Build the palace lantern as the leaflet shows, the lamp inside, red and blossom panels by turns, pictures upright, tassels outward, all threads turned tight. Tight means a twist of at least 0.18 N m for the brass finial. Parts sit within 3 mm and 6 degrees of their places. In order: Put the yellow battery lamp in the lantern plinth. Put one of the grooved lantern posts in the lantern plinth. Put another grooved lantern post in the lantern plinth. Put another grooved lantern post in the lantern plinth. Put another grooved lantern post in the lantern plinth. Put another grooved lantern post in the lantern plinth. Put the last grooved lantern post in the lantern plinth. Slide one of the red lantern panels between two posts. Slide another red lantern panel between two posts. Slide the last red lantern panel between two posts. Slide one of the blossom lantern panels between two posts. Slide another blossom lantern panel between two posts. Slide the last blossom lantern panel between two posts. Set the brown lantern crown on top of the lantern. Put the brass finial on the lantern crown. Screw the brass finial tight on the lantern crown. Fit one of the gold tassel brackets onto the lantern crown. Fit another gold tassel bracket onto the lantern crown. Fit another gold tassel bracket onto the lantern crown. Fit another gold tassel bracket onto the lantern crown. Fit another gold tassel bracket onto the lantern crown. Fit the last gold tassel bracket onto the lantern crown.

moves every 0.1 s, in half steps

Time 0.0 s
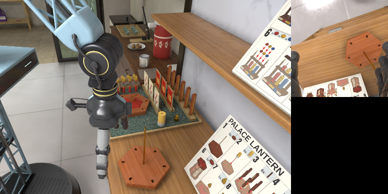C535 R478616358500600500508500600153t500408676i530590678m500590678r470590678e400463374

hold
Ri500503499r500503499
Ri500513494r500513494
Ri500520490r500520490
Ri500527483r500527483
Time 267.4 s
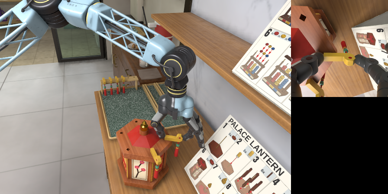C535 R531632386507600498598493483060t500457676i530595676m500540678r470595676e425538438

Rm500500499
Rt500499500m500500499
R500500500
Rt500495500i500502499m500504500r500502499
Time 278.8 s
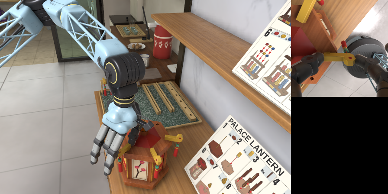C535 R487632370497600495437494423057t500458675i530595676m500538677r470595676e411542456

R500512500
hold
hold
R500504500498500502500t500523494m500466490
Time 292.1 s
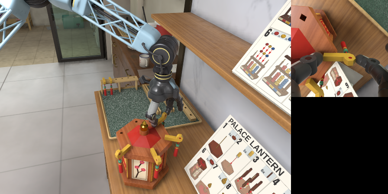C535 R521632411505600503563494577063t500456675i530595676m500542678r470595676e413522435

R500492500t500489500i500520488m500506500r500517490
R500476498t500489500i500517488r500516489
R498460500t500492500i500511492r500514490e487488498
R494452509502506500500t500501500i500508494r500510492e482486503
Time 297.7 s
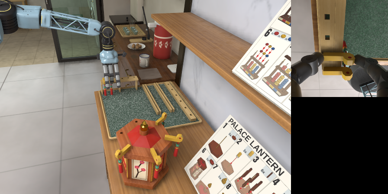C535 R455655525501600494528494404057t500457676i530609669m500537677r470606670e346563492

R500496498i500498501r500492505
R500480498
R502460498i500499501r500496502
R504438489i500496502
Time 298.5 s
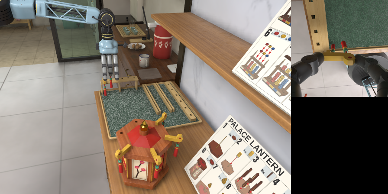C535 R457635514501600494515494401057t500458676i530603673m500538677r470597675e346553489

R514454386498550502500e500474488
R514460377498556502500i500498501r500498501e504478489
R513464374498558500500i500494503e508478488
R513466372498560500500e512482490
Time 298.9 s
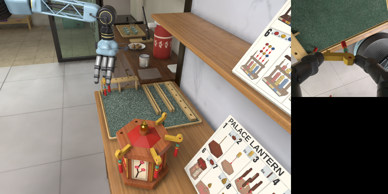C535 R460627488498600495475495403057t500458676i530600674m500538677r470595676e346547486

R513468372498560500500e521486492
R515472371498558502500i500497501e529490493
R515474371496558503500e535492492
R515476371496558503500e541496492
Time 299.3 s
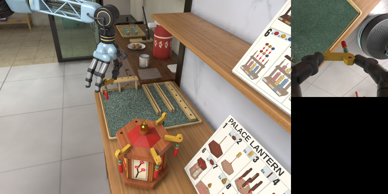C535 R463621462495600496437494423057t500458676i530596676m500538677r470595676e351544484

R517478369498558500500e547498491
R517480369498558500500e555500490
R517482369498558500500e563500488
R519484370498558500500e570502485
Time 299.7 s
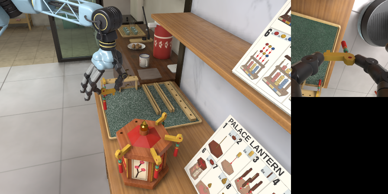C535 R466617434494600499411494455057t500458676i530596676m500538677r470595676e362543481

R521484370498558500500e578504482
R521486370498556500500e583506477
R521488372496556501500e586506472
R520496387496552501500e584514472
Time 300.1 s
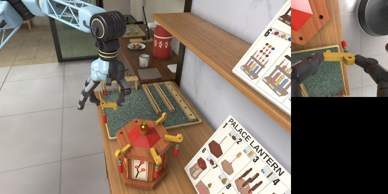C535 R471615408493600501400494495057t500458676i530596676m500538677r470595676e379543477

R522504407498544500500e577516474
R525526434498530500500
R529548456498520500500
R524556477
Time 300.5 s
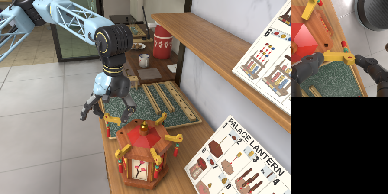C535 R476621395493600502402493516057t500458676i530596676m500538677r470595676e394547472

R517550491
R506528499
R502510502
R500500500
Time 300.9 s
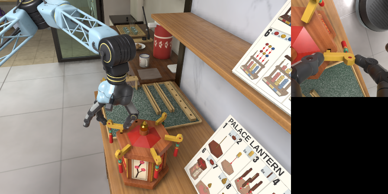C535 R478627395493600501402493516057t500458676i530596676m500538677r470595676e397550472

Re501508504
hold
hold
R498504502500502498500
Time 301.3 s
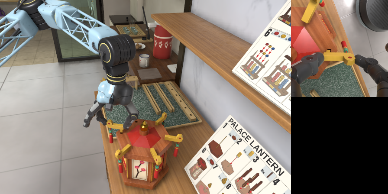C535 R478627395494600501402493516057t500458676i530596676m500538677r470595676e397551472

R498508502502502498500
R498508502502500498500
R500506500
R500506500
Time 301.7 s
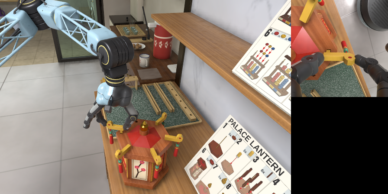C535 R478628395495600502401495516057t500458676i530596676m500538677r470595676e396551473

R500508500
R500506500
R500506500
hold
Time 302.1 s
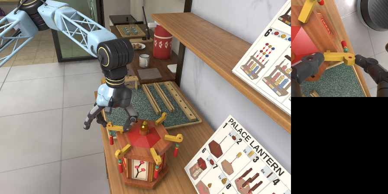C535 R478630395495600502401495516057t500458676i530596676m500538677r470595676e397552473

hold
hold
R500510500
R500520500
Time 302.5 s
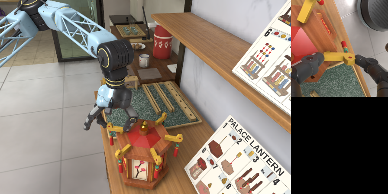C535 R478631395495600502401495516057t500458676i530596676m500538677r470595676e397552473

R500522500
R500514500
hold
hold
R500504500t500516497m500477495
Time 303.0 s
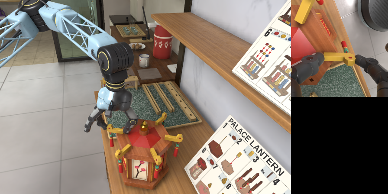C535 R478633395495600502401495516057t500458675i530596676m500538677r470595676e397553473

R500502500t500499500m500499500
Rm500500501
Rt500499500m500499500
Rt500499500m500499500
Rt500498500m500500499
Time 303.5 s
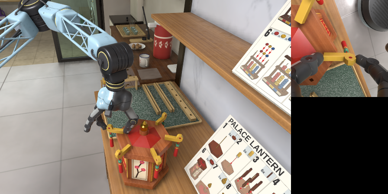C535 R478633395495600502401495516061t500457675i530596676m500541678r470595676e397553473

R500500500t500494500i500502499m500504499r500502499
Rt500490501i500515492m500509500r500515492
R500498500t500489501i500520489r500517491
R502494500t500489501i500519488m500504501r500516490
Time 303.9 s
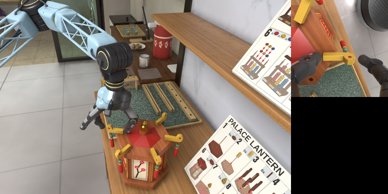C535 R477632395495600502401495516074t500452676i530612667m500549678r470609669e397553473

R502478500t500489500i500513490r500515489e500496498
R502462502t500491500i500509492r500513490e495488497
R498452513500492500500t500499500i500506494e485478497
R497454527500484500500t500504500i500504497e474474501
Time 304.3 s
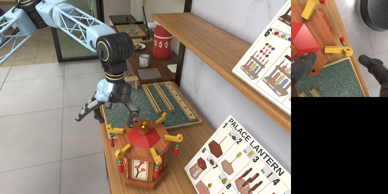C535 R477624397495600502401495513082t500444676i530623658m500549678r470623658e395550473

R492468546500476502500t500505500r500502498e463482511
R490486565500468502500t500504500
R486498588500458500500
R481502605500448500500e426490528
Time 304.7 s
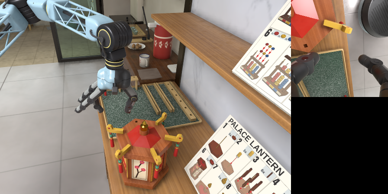C535 R475621412495600500401495487078t500448676i530625657m500549678r470624657e385547476

R479504616500442500500t500501500e422494529
R479506620500442500500e423494524
R480508622500442500500e424494520
R478508622502442502500e430492515
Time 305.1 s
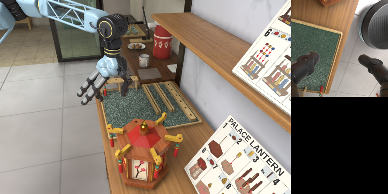C535 R470623437495600497416494447077t500449676i530624657m500549678r470624657e368545481

R478510622502442502500e435494512
R475510620502444500500e439496511
R473512621500444500500e441498511
R471514619500446500500e447498508
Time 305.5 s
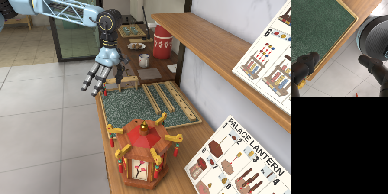C535 R465625462496600495444493417077t500449676i530624657m500549678r470624657e355545484

R471516619502446500500e450502507
R467518620502448500500e454506506
R465520620502450500500e459508508
R463524621502450502500e463510507
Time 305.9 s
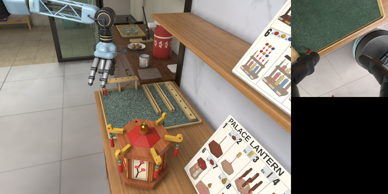C535 R458629487498600493479493402077t500449676i530624657m500549678r470625657e345546486

R461526619502452500500e467512508
R460528617502454500500e469514508
R463528610502456500500e475516509
R467530600502460500500e481520510
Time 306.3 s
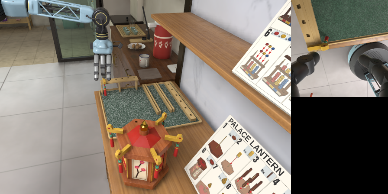C535 R450635512500600493513493401077t500449676i530624657m500549678r470625657e339550487

R476538580502468500500
R482544558502476498500
R492546532502486498500
R496544513
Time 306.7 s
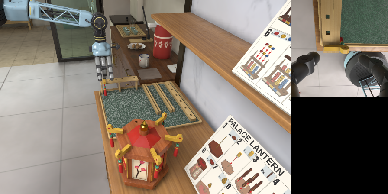C535 R446644522502600493528492404077t500449676i530624657m500549678r470624657e337555490

R500528502
hold
R500498500502500500500
R500498500
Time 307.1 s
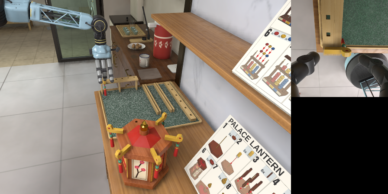C535 R446646523502600494528493404077t500449676i530624657m500549678r470624657e337556490

R500502498
R500516498e499512504
R498530500e499518508
R498538500e499520508
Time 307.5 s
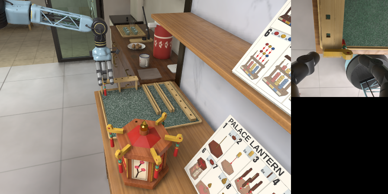C535 R446651523502600494528493404077t500449676i530624657m500549678r470625657e337558491

R500536498e501516506
R500524498502498500500e503510504
R500508500e500504502
R500498498500500500500
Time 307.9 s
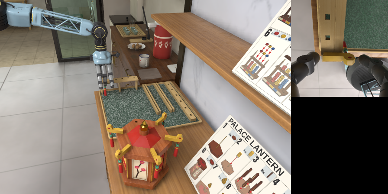C535 R446655523502600494529494404077t500449676i530624657m500549678r470625657e337560492

hold
R500500500t500502500m500498500
Rt500505500m500495500
Rt500508500m500492500
Rt500511500m500490500
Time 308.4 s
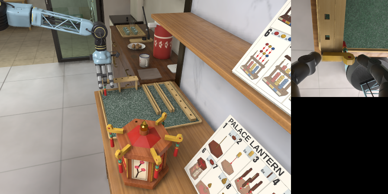C535 R446655522502600494528494404069t500452676i530624657m500544678r470625657e337560492

Rt500512500m500489500
Rt500506499i500499501m500490498r500498502
Rt500515497i500496503m500475493r500495504
Rt500526492i500493506m500460485r500493506
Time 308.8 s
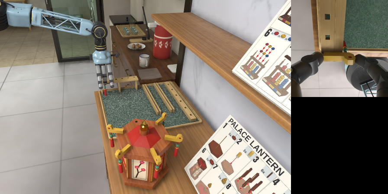C535 R446655523502600494528494404059t500457676i530623659m500539678r470623658e337560492

Rt500529491i500492506m500459484r500492506
Rt500532491i500492506m500457484r500492506
Rt500531491i500492506r500492506
Ri500492505r500492505
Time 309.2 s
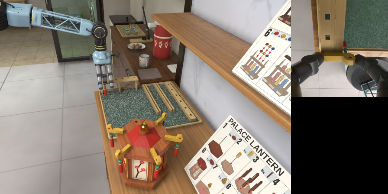C535 R446655523502600494528494404057t500458676i530613666m500538678r470613666e337560492

Ri500492505r500492505
Ri500492505r500492505
R502496498i500492505r500492505
R502480498i500493504r500492504
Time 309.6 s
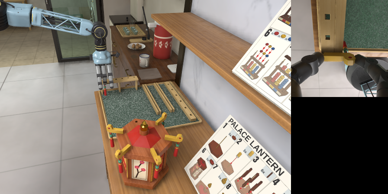C535 R446655523502600494528494404057t500458676i530603673m500538678r470603672e337560492

R502460498r500492504
R502436491500498500500
R507424480500494502500i500498501e499460484
R512428467500484502500
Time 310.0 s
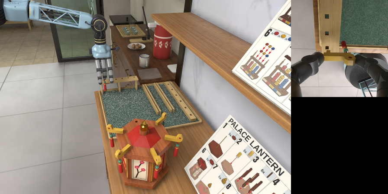C535 R447643521502600494530494405057t500458676i530599675m500538678r470596676e337554489

R518444454499470504500
R525458436498452502500
R531466423498438502500e519446470
R534470417498432502500e521444468
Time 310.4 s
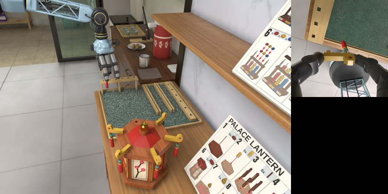C535 R451634510502600494554494416057t500458676i530598675m500538678r470595676e340542484

R535472414498430500500e524440463
R535474414498428500500e523434457
R535474412500426500500e528434452
R537474412500424500500e531432448
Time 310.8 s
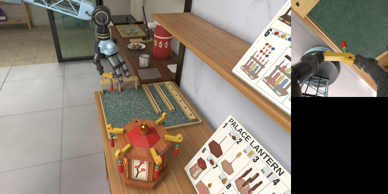C535 R459628490504600496591494460057t500458676i530598675m500538678r470595676e346529475

R535474412500424500500e534432443
R535476412500424498500e537434438
R537478414500424498500
R537478416498424498500
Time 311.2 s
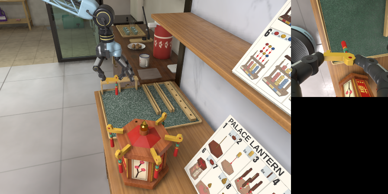C535 R467623472506600499599494514057t500458676i530598675m500538678r470595676e354514461

R537478416498424500500
R538480418500424500500e550452428
R540482417500424500500e550458430
R540484419500422500500e552464429
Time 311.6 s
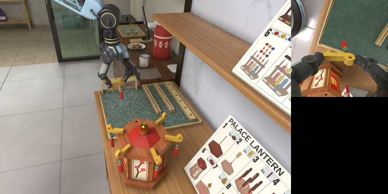C535 R475619455506600503576494565057t500458676i530598675m500538678r470595676e365504446

R541484421500422500500e554468429
R542484421502422500500e553476433
R541484421502424500500
R541486421500424500500
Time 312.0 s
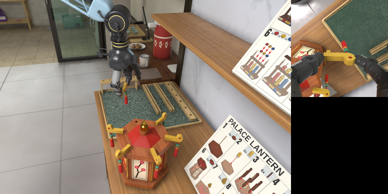C535 R483616439503600506529493595057t500458676i530598675m500538678r470595676e376498432

R541486423500426500500
R538490428500430502500e549498456
R530496440500442502500e539504470
R524508453500456500500
